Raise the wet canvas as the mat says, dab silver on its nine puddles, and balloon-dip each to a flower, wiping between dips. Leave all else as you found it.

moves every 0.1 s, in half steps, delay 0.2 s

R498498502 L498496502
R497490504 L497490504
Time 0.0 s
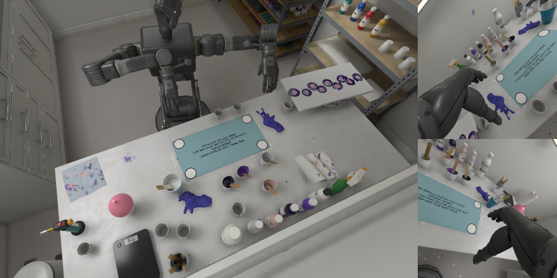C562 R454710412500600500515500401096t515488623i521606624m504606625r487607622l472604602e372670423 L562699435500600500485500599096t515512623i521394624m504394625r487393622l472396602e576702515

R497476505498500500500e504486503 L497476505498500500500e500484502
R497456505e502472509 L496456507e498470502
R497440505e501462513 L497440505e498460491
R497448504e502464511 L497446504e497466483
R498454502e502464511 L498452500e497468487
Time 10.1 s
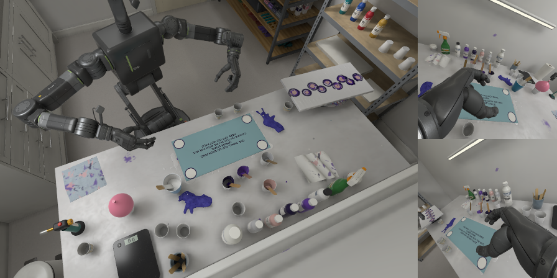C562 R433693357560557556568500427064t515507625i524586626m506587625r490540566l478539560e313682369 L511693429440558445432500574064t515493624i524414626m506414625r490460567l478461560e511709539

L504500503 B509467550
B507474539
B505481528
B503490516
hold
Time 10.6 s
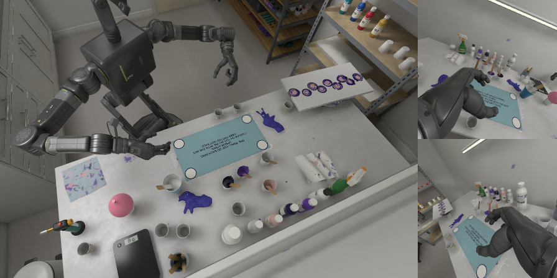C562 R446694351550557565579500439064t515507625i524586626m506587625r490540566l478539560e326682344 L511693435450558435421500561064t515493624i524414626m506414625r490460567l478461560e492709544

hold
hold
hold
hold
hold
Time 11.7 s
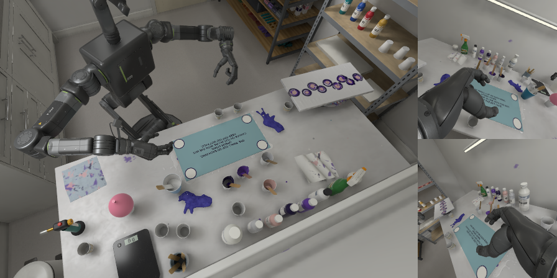C562 R447694351550557566580500440063t515508625i524585626m506586625r490540566l478539560e327682342 L512695436451559436420500560064t515493624i524414626m506414625r490460567l478461560e490709544

R509502508t500510499i500495499m500495499r500500498l501500499 L556600516529500479500
R507500506t500501500i500498500m500498500r500500499l501500500 L560608516532500476500
R503500505t500508499i500495500m500495499l500500499 L560608516532500474500
Rt500497500i500501500m500501500r500500501l500500501 L560608516532500476500
R500498502i500501500 L558606514532500476500
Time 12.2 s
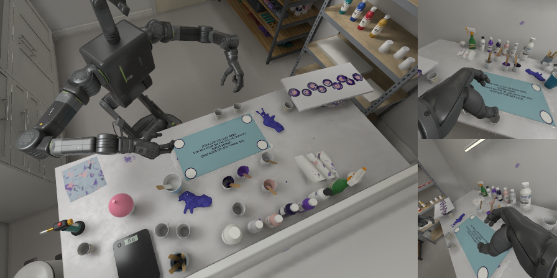C562 R449694353549557566580500440049t515516624i524580625m506580625r490540565l479539559e328682342 L523715439461576449420500561064t515493624i524414626m506414625r490460567l478461560e490711543

Rm500502501 L554600513529498477500
L543578511522498480500
L529554510517500487500
L513526505
L504508503503500496500
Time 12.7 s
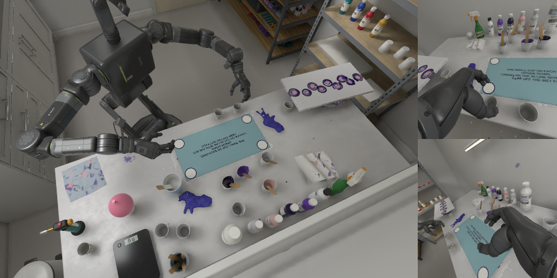C562 R450694353549557566580500440052t515513624i524581625m506581625r490540566l479539560e329682342 L538741444477593470420500560064t515493624i524414626m506414625r490460567l478461560e490715539

hold
hold
hold
hold
L500510502
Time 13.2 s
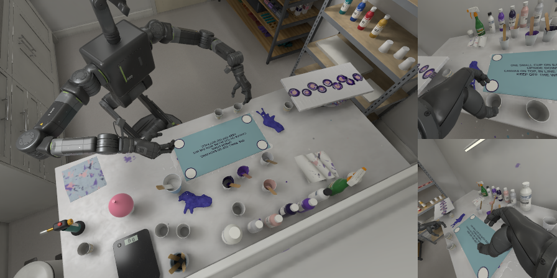C562 R450694353550557566580500440052t515513624i524581625m506581625r490540566l479539560e329682342 L539744444479594472420500561064t515493624i524414626m506414625r490460567l478461560e490715538

L500528500
L498554500
L498570500
L498576500
L500568500
L500548500
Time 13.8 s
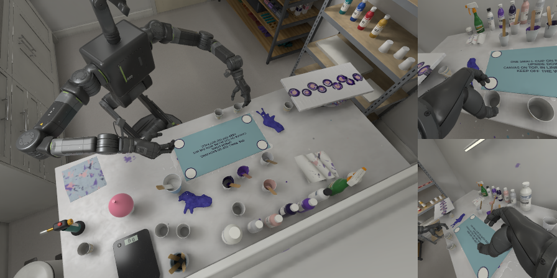C562 R449694353550557566580500440052t515513624i524581625m506581625r490540566l479539560e329682342 L539754444479594473420500561064t515493624i524414626m506414625r490460567l478461560e488720538

L498530502t500497500i500502500m500503500
Lt500491500i500508500m500508500
Lt500488500i500511500m500512500
Lt500488500i500511500m500512500
Lt500490500i500512500m500512500
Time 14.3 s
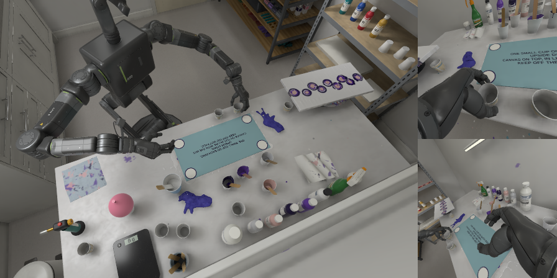C562 R450694353550557566580500440052t515513624i524581625m506581625r490540566l479539560e329682342 L539764444479594472420500561054t515488624i524418626m506419625r490460567l478461560e487723538

Lt500503500i500506500m500500499
Lt500498499i500501499m500501499r500500499l500500499
Lt500492498i499500499m500502498r500500497l501500497
R500498502 L500496500
R505500507502500498500 L500484500t501492499i499503499m500504499r500500497
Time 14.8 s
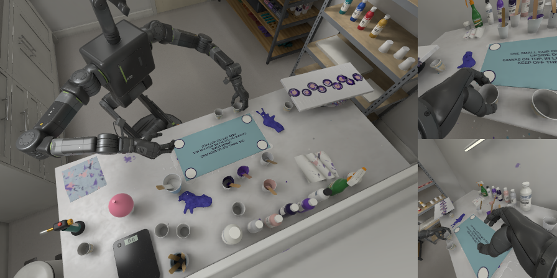C562 R449694353550557566580500440052t515513624i524581625m506581625r490540566l479539560e329682342 L539763444479594472420500560043t515485625i524428626m506426625r490460567l478461560e487723538

R511502515505500495500 L498466500i500504500r500500497l501500497
R525504528510502490500 L496440499500500502500r500500497
R535506538516506483500 L493420494497498505500t500494500i500503500r500500497e516470503
R547510550521508478500 L480410479486498518500r500500497l500500498
R554512556523508476500 L466416466478496528500
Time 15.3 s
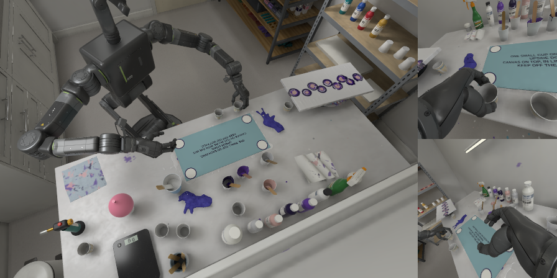C562 R452695355551553567580499440052t515513624i524581625m506581625r490540566l479539560e330682341 L539758444479594472420500560040t516481624i524427625m506426625r490460562l479461555e488721538

R554512556521506476500 L458430457470496537500t500493499i500504499m500505499r500499498l500499498
R547510550519506477500 L456442454470496537500
R542510552519506479500 L454448454470496539500
R544510552521506480500 L451446451467496540500t500493499r499499499l500499499
R547508550523506478500 L449444449465494542500
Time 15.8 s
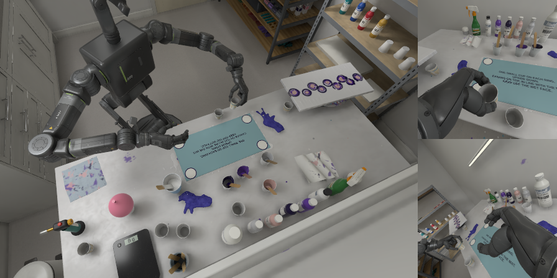C562 R465697367563531571576495435052t515513624i524581625m506581625r490540566l479539560e338686339 L531740435461581456419493559038t515481624i524428625m506427625r491460559l479460553e490718536

R547508549523508478500 L442442443462494545500
R544508544521508480500 L437438438461494549500
R534508534516508483500 L436436436459494551500
R524504523511504488500 L434434433459494553500
R511502515506502493500 L432436433459494553500
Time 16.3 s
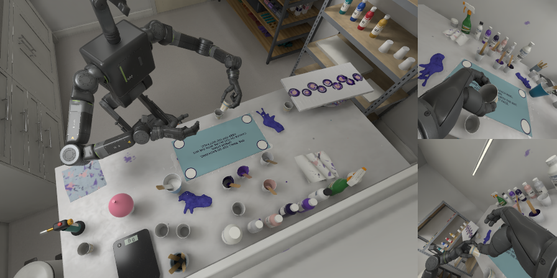C562 R477699380570506571571495430052t515513624i524581625m506581625r490540566l479539560e353719346 L516724420438542434422479559037t515481624i524429625m506428625r490459558l479459552e487727529

L430434433459494553500
L430436433459492551500
L432438435459492549500
L444450446465494540500
L459464461476496530500e477528465
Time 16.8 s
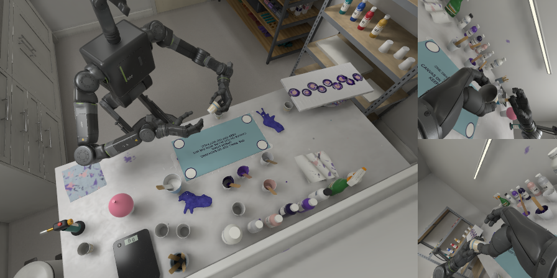C562 R480699383571500570570494429052t515513624i524581625m506581625r490540566l479539560e356724349 L502708405435495425429469563037t515480624i524429625m506428625r490459558l479459552e482736520

L477478481487498516500
L489490494
hold
hold
hold
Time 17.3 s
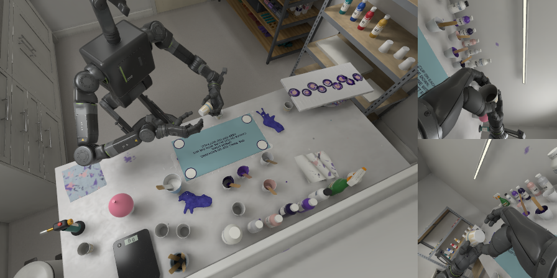C562 R480699382571500570570494429052t515513624i524581625m506581625r490540566l479539560e356724349 L494699396441468426434466567036t515480624i524429625m506428625r490459558l479459552e477743513

R507498507
R515498517
R528496530
R535496538
R534496535
R523498527t500503500i500497500m500497500
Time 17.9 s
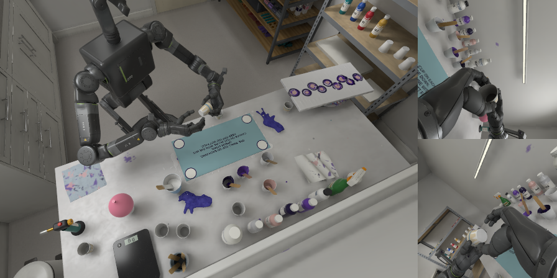C562 R483699386571500570570494429052t515513624i524581625m506581625r490540566l479539560e362727351 L494700396441468426434466567036t515480624i524429625m506428625r490459558l479459552e477743513

R511498515t500509500i500492500m500491500
Rt500512500i500488500m500488500
R498498502t500511500i500488500m500488500
Ri500490500m500495500
Rt500496500i500498500m500500499
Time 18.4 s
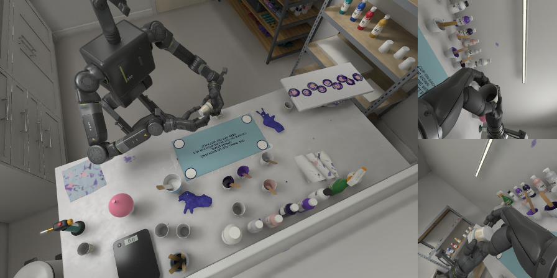C562 R488699390571500570570494429038t515520624i524574625m506573625r490540566l479539560e367729353 L494700397441468426434466567036t515480624i524429625m506428625r490459558l479459552e477743513

Rt500503499m500498499r500500499l500500499 Lt501493499m500504499r500499499
Rt500506498m500497498r500500497l500500497
Rt500505499m500497499 Lt501495499r500499500
Ri499498499r500500497 Lt500499500i500501500m500501500r500500501
Ri499497499m500497500r500501498l500501498 Lt500501500i500499500m500499500
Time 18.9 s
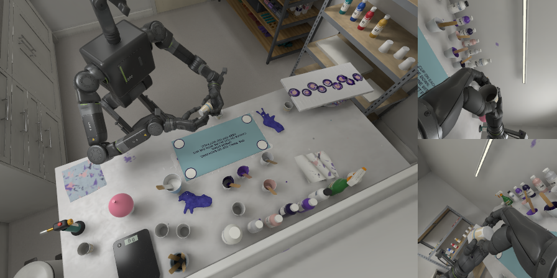C562 R488699390571500570570494429031t515522624i524568625m506569625r490540565l479539559e366729353 L494700397441468426434466567035t515479624i524429625m506429625r490458557l479459552e477743513

Rt500504500r500501498l500501498 Lt500502500i500498500m500498500r500501500
Ri500498500r500501498l500501498 Lt500502500i500497500m500497500
Rm500497499r500501498 Lt500503500i500497500m500497500
Rt500505499 Lt500505500i500494500m500494500r500500501l500500501
Lt500505500i500493500m500494500r500500502l500500503
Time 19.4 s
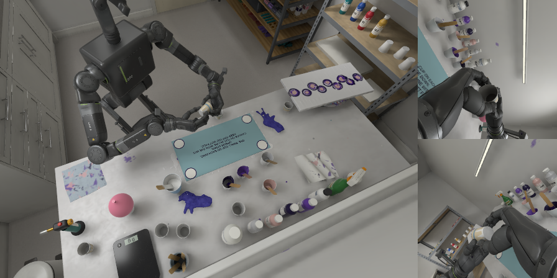C562 R488699390571500570570494429031t515522625i523568625m506568625r490541561l478541555e366729353 L494700396441468426434466567040t516482624i524427625m506426625r490459558l479459552e477743513

Lr500501506l500501503
Ll501503504
R496498499 L499498504r500500504l501502503
R488500489r500500499l501500499 L508500512r500500502l501501503
R478502477496500501500m500496499 L518504524500500498500t500502500i500497500m500497500r500500502
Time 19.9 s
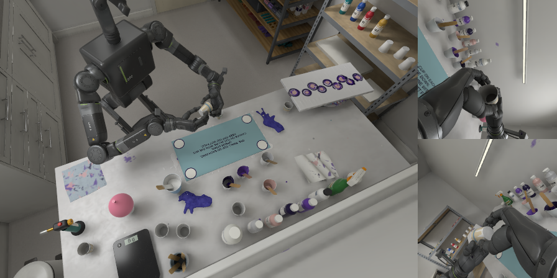C562 R488699390571500570570494429031t515522624i523568625m506569625r490542560l478541555e366729353 L494700396441468426434466567052t515487624i524420625m507420625r490460562l478460555e477743513

R469514461484494507500 L531514539508502491500t500506500i500494500m500494500r500500502
R465526450473488513500t500506499 L535524550514502482500l500500501
R472532445466486515500 L531528547519502475500l500500501
R481532455467486514500r499501499l500500499 L517528534522504474500
R489530465467486514500 L511524527522504474500
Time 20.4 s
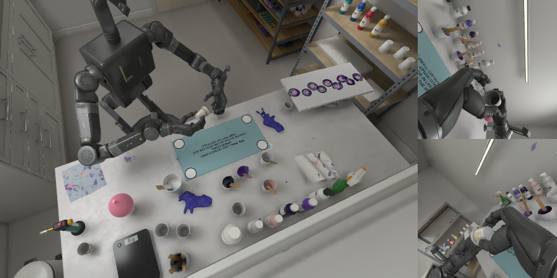C562 R483702384569509572573491432031t515522624i523567625m507568625r490541559l479541554e359719346 L499702403439474425433467566061t515491624i524415625m507415625r490460566l479461558e478741518

R490532467469488514500t500508499i500497500m499495499 L507524526522504474500
R492530468469488514500r500500499 L507526526520504473500
R490532469469488514500i500497499 L507524524520504473500
R492530470469488514500m500495498l500501499 L508524522520504473500
R490532469468488516500e531400508 L507524524522504472500
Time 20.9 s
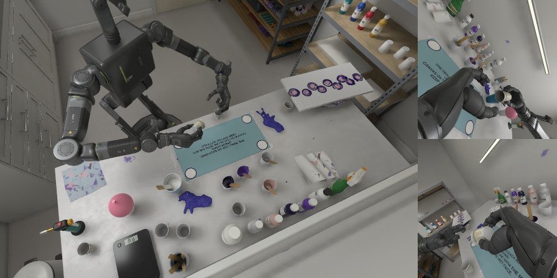C562 R480711375558535573581483444030t515523624i524567626m506568626r490542558l478541553e356689338 L502710410434501425428470563064t515493624i524414625m507414625r490460566l479461559e482735526

R489542463459484520500e543398517 L508534530528504465500e509482514
R488556451448480524500e558392526 L508544538536506454500e520460531
R487564444441478527500e568400535 L512550541541506451500
R485562444439476526500e563426533 L512548541541506449500
R484560448444478525500e549464522 L510548539538506453500
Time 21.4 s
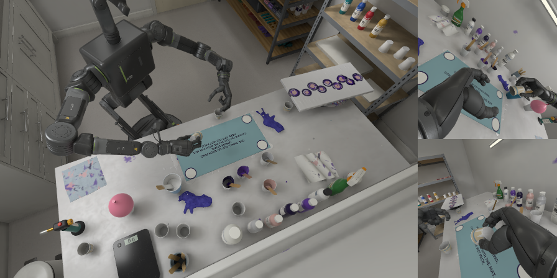C562 R477722365543564564589480460029t515523625i524567625m506568625r490542558l478542552e365664340 L504720416436534431423477560064t515493624i524414625m507414625r490460566l479461559e485729531

R484560450446478526500e540486514 L507546536536506452500
R486562450446480524500e535500509 L507546536536506452500
R486562450444478525500e537508508 L507548534538506453500
R487562452444478523500e537512508 L507550536538506455500
R490552459453482521500e533508509 L504540529532504462500
